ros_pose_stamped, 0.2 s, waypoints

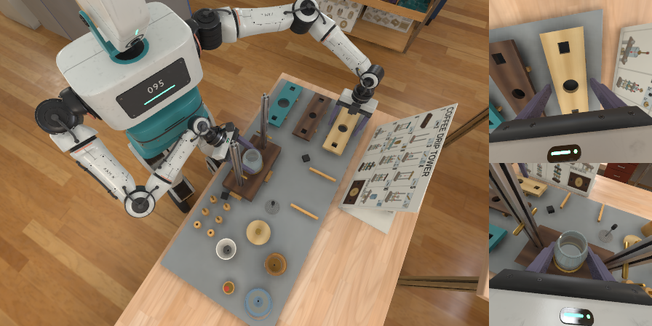R 360 156 92, 58 40 -71, 57 -82 0, 73. L 469 554 47, 5 -15 -99, 94 34 0, 100. Base. Camera 668 -91 970, -34 22 -91, 64 77 -5
right_pose: {position: {x: 0.3601, y: 0.1557, z: 0.0921}, orientation: {x: -0.883, y: -0.276, z: -0.363, w: 0.112}}
right_gripper: {position: 0.0729}
left_pose: {position: {x: 0.4693, y: 0.5542, z: 0.0468}, orientation: {x: 0.572, y: 0.816, z: -0.046, w: 0.064}}
left_gripper: {position: 0.0995}
base: {forward: 0.0000, left: 0.0000, turn_left: 0.000}

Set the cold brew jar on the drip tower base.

right_pose: {position: {x: 0.3601, y: 0.1557, z: 0.0911}, orientation: {x: -0.883, y: -0.276, z: -0.363, w: 0.112}}
right_gripper: {position: 0.0900}
left_pose: {position: {x: 0.4694, y: 0.5542, z: 0.0468}, orientation: {x: 0.572, y: 0.816, z: -0.046, w: 0.064}}
left_gripper: {position: 0.0595}
